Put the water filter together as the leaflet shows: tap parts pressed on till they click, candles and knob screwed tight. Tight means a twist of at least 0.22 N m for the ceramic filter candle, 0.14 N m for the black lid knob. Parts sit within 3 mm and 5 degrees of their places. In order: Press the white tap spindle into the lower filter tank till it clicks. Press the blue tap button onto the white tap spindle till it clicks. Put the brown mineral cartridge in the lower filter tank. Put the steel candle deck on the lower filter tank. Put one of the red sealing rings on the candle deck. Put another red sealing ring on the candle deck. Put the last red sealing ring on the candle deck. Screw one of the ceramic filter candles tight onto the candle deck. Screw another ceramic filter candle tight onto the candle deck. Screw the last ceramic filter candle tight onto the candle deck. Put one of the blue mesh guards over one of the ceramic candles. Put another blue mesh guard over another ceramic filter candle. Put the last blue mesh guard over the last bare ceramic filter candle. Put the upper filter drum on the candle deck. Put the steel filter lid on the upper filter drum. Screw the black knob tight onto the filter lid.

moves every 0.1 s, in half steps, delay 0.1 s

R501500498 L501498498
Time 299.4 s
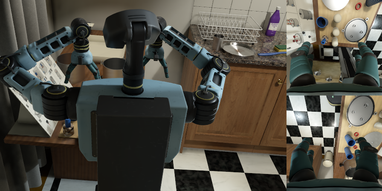C533 R528656540500600500400500497112t519434631i519566631m481566631r481434631e589633508 L453654514500600500600500503112t519566631i519434631m481434631r481566631e392633483

R501494498 L501494498
R500480497e499482502 L501480498e502482501
R500460497e499462502 L500462497e500462500
R501444496e500446500 L501444496e500446500
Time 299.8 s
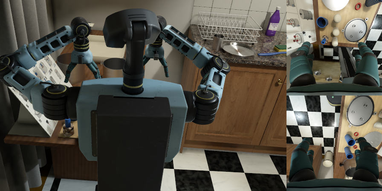C533 R528654541500600500400500497112t519434631i519566631m481566631r481434631e589632508 L453652514500600500600500503112t519566631i519434631m481434631r481566631e392632484

R501436496e497440500 L501436496e502440504
R503436497e497440500 L503436497e503440505
R501446498e500444500 L501446498e502444501
R501464498e500460500 L501464498e498460499
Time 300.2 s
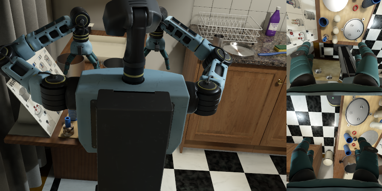C533 R528645540500600500400500497112t519434631i519566631m481566631r481434631e589623508 L453643514500600500600500503112t519566631i519434631m481434631r481566631e392623484

hold
hold
hold
hold
B500499502
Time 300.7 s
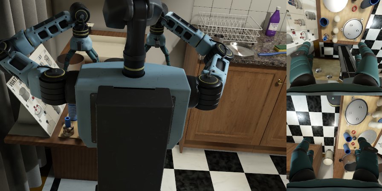C533 R528641540500600500400500497112t519434631i519566631m481566631r481434631e589618508 L453639514500600500600500503112t519566631i519434631m481434631r481566631e392618483

B499497506
B499494513
B498491520
B498488527
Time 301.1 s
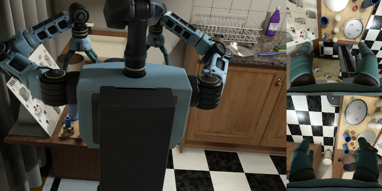C533 R527641541501600500400501495112t519434631i519566631m481566631r481434631e589618510 L453639512500600500600500506112t519566631i519434631m481434631r481566631e392618481

B497485533
B497482540
B496479546
B496476551
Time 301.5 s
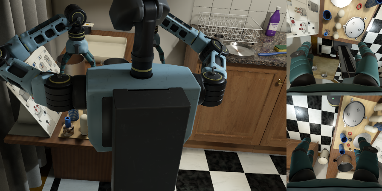C533 R521641541501600500401500484112t519434631i519566631m481566631r481434631e587618516 L451639505500600500599500516112t519566631i519434631m481434631r481566631e394618469

B496474556
B496471562
B495469567
B495468571
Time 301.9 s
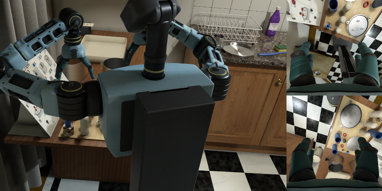C533 R514641541501600500405501470112t519434631i519566631m481566631r481434631e582618527 L449639495500600500595500530112t519566631i519434631m481434631r481566631e399618449

B495466574
B495464577
B495463580
B495462583
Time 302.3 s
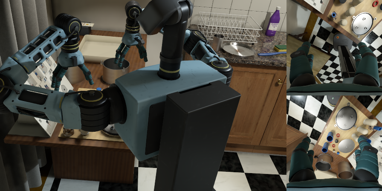C533 R503641539501600500414501450112t519434631i519566631m481566631r481434631e572618540 L450639480500600500586500550112t519566631i519434631m481434631r481566631e411618424

B495461585
B495460586
B495460586
B495460586
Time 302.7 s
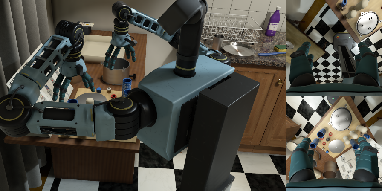C533 R490641533501600500431501428112t519434631i519566631m481566631r481434631e558618552 L456639462500600500569500572112t519566631i519434631m481434631r481566631e431618400

B495460586
B494461586
B494462584
B495462582
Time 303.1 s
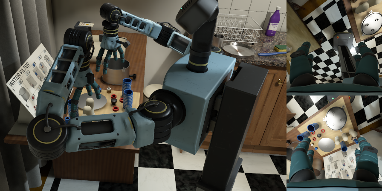C533 R481641526501600500449500414112t519434631i519566631m481566631r481434631e541618561 L464639449500600500551500586112t519566631i519434631m481434631r481566631e456618381

B495463580
B495465577
B495466573
B496468569
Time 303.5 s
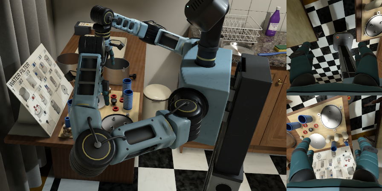C533 R474641517501600500470500404112t519434631i519566631m481566631r481434631e524618564 L475639437500600500529500596112t519566631i519434631m481434631r481566631e484618369

B496470565
B496472560
B496475555
B496478549
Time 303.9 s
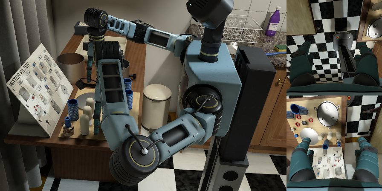C533 R470641508501600500490500401112t519434631i519566631m481566631r481434631e510618564 L486639430500600500510500599112t519566631i519434631m481434631r481566631e508618366

B496480543
B497483537
B497486531
B498489525
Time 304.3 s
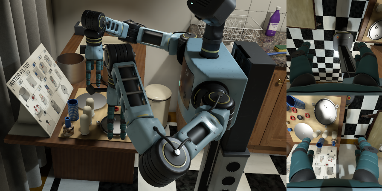C533 R468641501500600500504500400112t519434631i519566631m481566631r481434631e500618563 L495639426500600500496500600112t519566631i519434631m481434631r481566631e525618365

B498491518
B499495511
hold
hold
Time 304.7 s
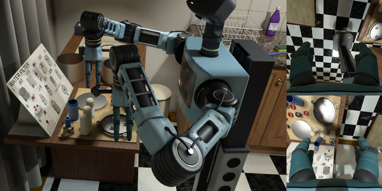C533 R467641499500600500509500400112t519434631i519566631m481566631r481434631e496618562 L498639426500600500491500600112t519566631i519434631m481434631r481566631e532618366

hold
hold
hold
hold
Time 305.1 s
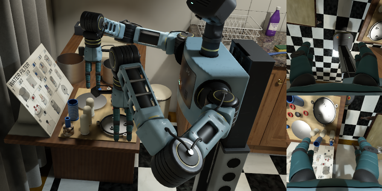C533 R467641498500600501509500400112t519434631i519566631m481566631r481434631e496618561 L498639425500600500491500600112t519566631i519434631m481434631r481566631e532618366

hold
hold
R503508521t500511500i500490500m500490500r500510500e508498522
R507518545500498500500t500512500i500488500m500488500r500512500e518494550
R511532580500496500500t500511500i500489500m500489500r500511500e535486582
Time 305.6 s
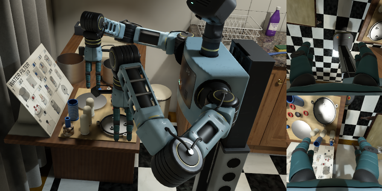C533 R467641499500600500509500400112t519436631i519564631m481564631r481436631e496618562 L498639425500600500491500600112t519566631i519434631m481434631r481566631e532618366

R513542605500494500500t500510499i500490499m500490499r500510499e554476606
R516550626500492500500t500511500i500489500m500489500r500511500e572478619
R518554636500492500500t500511500i500489500m500489500r500511500e582490614
R519558639500492500500t500512500i500489500m500489500r500511500
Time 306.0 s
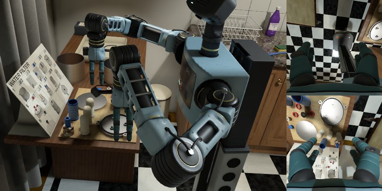C533 R469648514500600501512501401082t519452631i519550631m481550631r481450631e504615578 L498639425500600500491500600112t519566631i519434631m481434631r481566631e532618366

R519560642500492497500t500512500i500489500m500489500r500511500
R519560642501492498500t500512500i500489500m500489500r500511500
R518560643501492498500t500505500i500489500m500488500r500511500
R519560642502490501500t500505500i500495500m500495500r500505500
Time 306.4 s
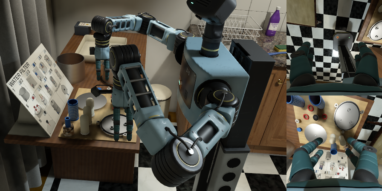C533 R472658537500600500516500401055t519466631i519537631m481537631r481463631e520618595 L498639425500600500491500600112t519566631i519434631m481434631r481566631e532618366

R517562640502492501500t500503500i500495500m500495500r500505500
R517562640502492501500t500504499i500495499m500495499r500505499
R519564639503492500500t500511497i500482496m500482496r500518496
R518566636503492500500t500504499i500494499m500494499r500506499
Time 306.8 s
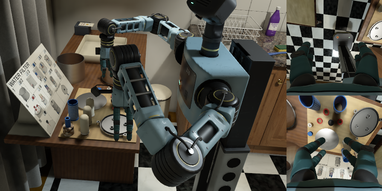C533 R475668560500600499521499402043t519471631i519530631m481530631r481470631e538620604 L498639426500600500491500600112t519566631i519434631m481434631r481566631e532618366

R518568630503492500500t500498501i500502501m500502501r500498501
R517570619503494500500
R515572607502494501500i500505501r500495501
R511580583502496501500
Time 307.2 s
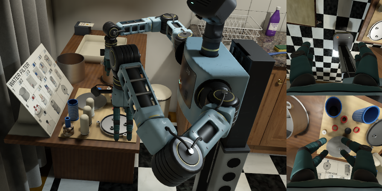C533 R478680582500600499526499403037t519473631i519526631m481526631r481474631e550620608 L498639426500600500491500600112t519566631i519434631m481434631r481566631e532618366

R508588559502496501500m500501500
R505584531
R502570513
R502544501
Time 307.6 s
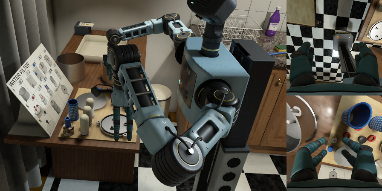C533 R479693594500600499528499404040t519472631i519528631m481528631r481472631e552620608 L498639426500600500491500600112t519566631i519434631m481434631r481566631e532618366

hold
hold
R503500497
hold
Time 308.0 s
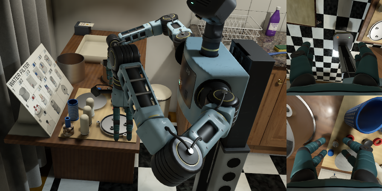C533 R479699594500600500528500404040t519472631i519528631m481528631r481472631e551621608 L498639426500600500491500600112t519566631i519434631m481434631r481566631e532618366

hold
hold
hold
R503496497
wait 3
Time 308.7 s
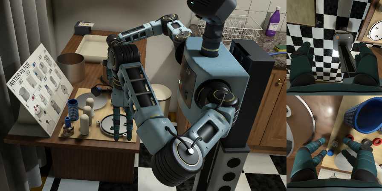C533 R479699594500600500528500404040t519472631i519528631m481528631r481472631e551621608 L498639426500600500491500600112t519566631i519434631m481434631r481566631e532618366

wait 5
R500516497t500504500i500496500m500496500r500504500
R500536494t500505499i500493499m500493499r500507499
R498550493t500503500i500497500m500497500r500503500
R500554494t500506499i500491498m500491498r500509498
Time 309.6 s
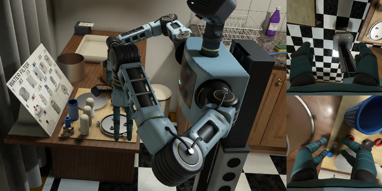C533 R479702594500600500528500404032t519476631i519524631m481524631r481476631e551622608 L498639426500600500491500600112t519566631i519434631m481434631r481566631e532618366

R500548497t500500501i500501500m500501500r500499500
R503538497t500499500
R503524497
hold
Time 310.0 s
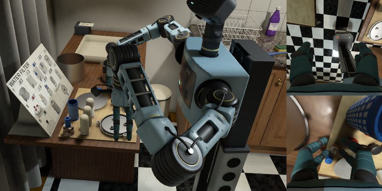C533 R479710593500600500528500404030t519477631i519523631m481523631r481477631e547623607 L498639426500600500491500600112t519566631i519434631m481434631r481566631e532618366

hold
Rt500506500i500495500m500494500r500505500
Rt500503500i500499500m500498500r500501500
Rt500506499i500491498m500490498r500509498
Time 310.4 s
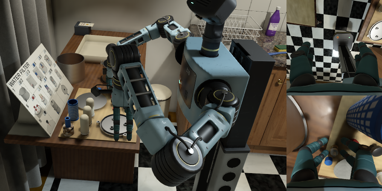C533 R479711593500600500528500404027t519479631i519522631m481522631r481478631e547624607 L498639426500600500491500600112t519566631i519434631m481434631r481566631e532618366

Rt500505500i500496500m500495500r500504500
hold
Rt500503501i500498501m500502501r500498501
Rt500503500i500497500
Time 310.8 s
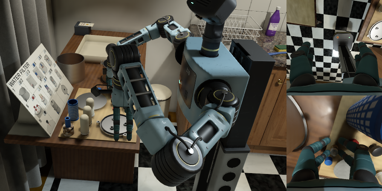C533 R479711593500600500528500404018t519484631i519518630m481517631r481482631e547624607 L498639426500600500491500600112t519566631i519434631m481434631r481566631e532618366

Ri500496500
Rt500503499i500496499m500494498r500505499
Rt500508497i500489496m500485495r500514496
Rt500501500i500499500m500495500r500504500
Rt500501500i500498500m500496499r500504499
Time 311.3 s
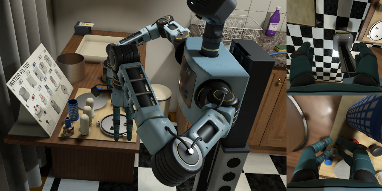C533 R479711593500600500528500404007t519489630i519512630m481516630r481482631e547624607 L498639426500600500491500600112t519566631i519434631m481434631r481566631e532618366

Rt500504498i500492497m500487495r500513495
Rt500511495i500483492m500479490r500521491
Ri500485493m500480491
Rt500506497i500491495m500482492r500519492
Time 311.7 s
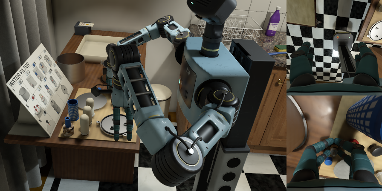C533 R479711593500600500528500404000t519493628i519505628m481515631r481483631e547624607 L498639426500600500491500600112t519566631i519434631m481434631r481566631e532618366

Rt500505498i500492496m500483493r500517493
Rt500504498i500494496m500485493r500516493
Ri500494497m500485494r500515494
Rt500503498m500486494
Rm500485494
R503484500t500504498m500484493r500516493
R503460500t500506498i500491495m500482492r500519492
R505430504t500507497i500489494m500480491r500520491
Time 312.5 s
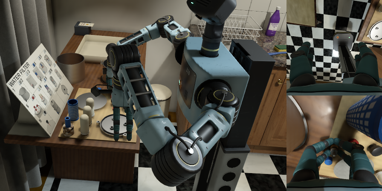C533 R479710593500600500528500404000t519493628i519505627m481515630r481483630e547624607 L498639426500600500491500600112t519566631i519434631m481434631r481566631e532618366

R509402511t500507497r500521491
R519388524i500490495r500520491
R533386541t500506498m500481492r500519492
R552398565i500491496m500482492r500518492e571480505
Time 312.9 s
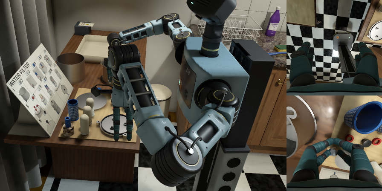C533 R480695595499600500528500404000t519493628i519505627m481515630r481483630e553620608 L498639426500600500491500600112t519566631i519434631m481434631r481566631e532618366

R571416592t500505498i500492496e587484503
R587440613500498497500t500504498i500493496m500484493r500516493
R597464627t500493503i500508504m500497501r500504501
R600482629r500505501
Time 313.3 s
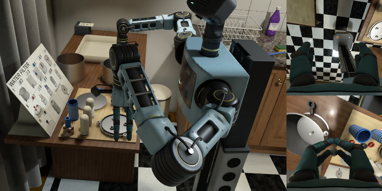C533 R492682610499600500529500404000t519493628i519505627m481515630r481483630e566617608 L498639426500600500491500600112t519566631i519434631m481434631r481566631e532618366

R596490625501498498500
R586492609m500494499r500507499
R568494587r500508498e536500491
R547496559m500492498r500508498e524502494
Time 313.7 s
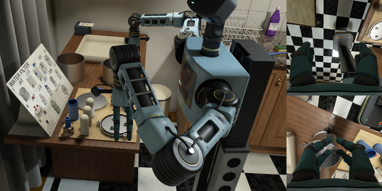C533 R507680630500600499530499405010t519487631i519512631m481517633r481483633e578614606 L498639426500600500491500600112t519566631i519434631m481434631r481566631e532618366

Rr500509498
R511498512m500491497r500509497
Rm500490497r500510497
Rm500489496r500510496
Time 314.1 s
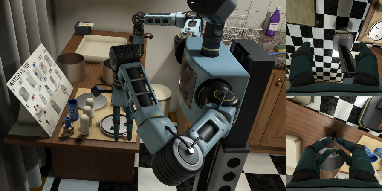C533 R511680636500600500530500405010t519487631i519513631m481517633r481484633e581615606 L498639426500600500491500600112t519566631i519434631m481434631r481566631e532618366

Rr500511496
Rm500488496
Rm500487495r500512495
hold
Rm500486495
Rm500486494r500513494
R504500498m500485494r500514494
R510512501
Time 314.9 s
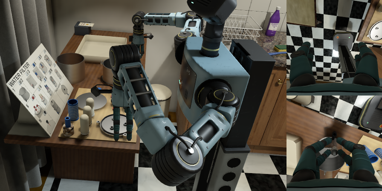C533 R511680636500600500530500405010t519487631i519513631m481516632r481484632e581615606 L498639426500600500491500600112t519566631i519434631m481434631r481566631e532618366

R519530503m500485494r500515494
R520554504m500484493r500516494
R516572503
R508584499m500483493r500517493
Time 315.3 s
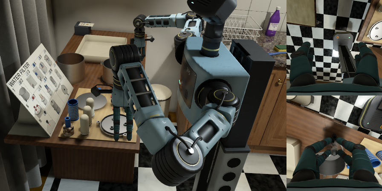C533 R513686636501600500530500405010t519487631i519513631m481516632r481484632e581615605 L498639426500600500491500600112t519566631i519434631m481434631r481566631e532618366

R504588498m500483493
R503576500m500482492r500518492e482516506
R501558498
R501540498m500481492r500519492
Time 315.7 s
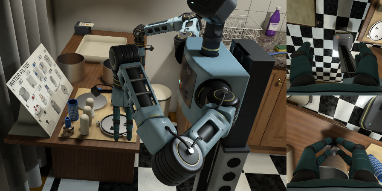C533 R514699636501600500530499405010t519487631i519513631m481516632r481484632e578616606 L498639426500600500491500600112t519566631i519434631m481434631r481566631e532618366

R503528497
Rm500481491r500520492
Rm500480491r500521491
hold
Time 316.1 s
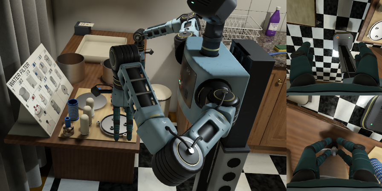C533 R514705636500600500530500405010t519487631i519513631m481516632r481484632e577617607 L498639426500600500491500600112t519566631i519434631m481434631r481566631e532618366

Rm500479491r500522491
hold
Rm500478490r500523490
R501502498
R501512498
R501520498m500477489r500524489
R501524498
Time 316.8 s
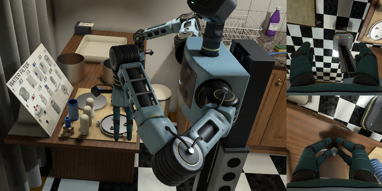C533 R514706636500600500530500405010t519487631i519513631m481516632r481484632e576617607 L498639426500600500491500600112t519566631i519434631m481434631r481566631e532618366

R501520498m500476489r500525489
hold
Rm500475488r500526488
hold
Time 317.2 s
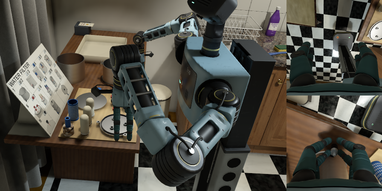C533 R514708636500600500530500405010t519487631i519513631m481515632r481484632e575618607 L498639425500600500491500600112t519566631i519434631m481434631r481566631e532618366

Rr500527488
Rm500474488r500527487
Rr500528487
R501500498
R501494498m500473487r500529486
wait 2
R501496498m500472486r500530485
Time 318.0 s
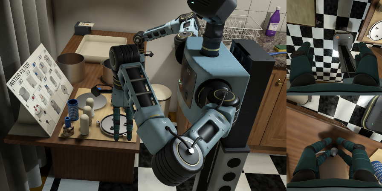C533 R514708636500600500530500405010t519487631i519513631m481516632r481484632e575618607 L498639426500600500491500600112t519566631i519434631m481434631r481566631e532618366

Rm500471486
R501496498
Rm500470485r500530484
Rr500531484
R501498498m500469484
Rt500492500i500508500m500477487r500523487
Rm500478487r500522487
Rm500479487r500521487
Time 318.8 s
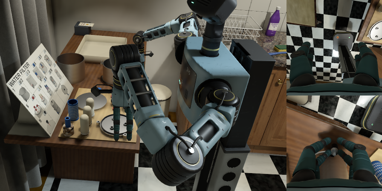C533 R514708637500600500530500405017t519483631i519516631m481516632r481485632e575618607 L498639426500600500491500600112t519566631i519434631m481434631r481566631e532618366

Rr500520488
Rm500480489r500519489
Rm500481490r500518490
Rr500517490
Rm500482491r500516491
Rm500483492r500515492
Rm500484492r500514493
Rm500485493r500514494
Rr500513494
R501492498m500486494r500512495
R501474498m500487495r500511496
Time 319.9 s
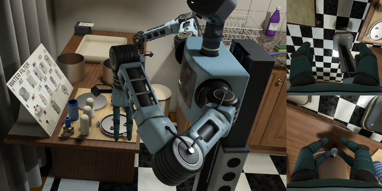C533 R514709637501600500530500405026t519479631i519521631m481517629r481484629e575618607 L498639426500600500491500600112t519566631i519434631m481434631r481566631e532618366

R501448498m500488495r500510496
R501416496r500509497
R498392493t500501500i500498500m500493498r500506499e533492492
R484388479499506502500t500502500m500506503r500494503
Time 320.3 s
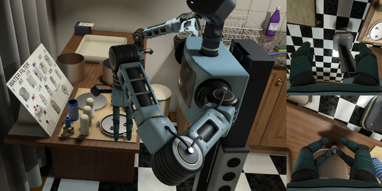C533 R513702637500600500530500405026t519479631i519521631m481510627r481489627e577616607 L498639426500600500491500600112t519566631i519434631m481434631r481566631e532618366

R463396463499512502500m500511505r500491504
R431424439498520499500r500492503
R405452417498526499500m500506502
R387482402498532499500r500497501
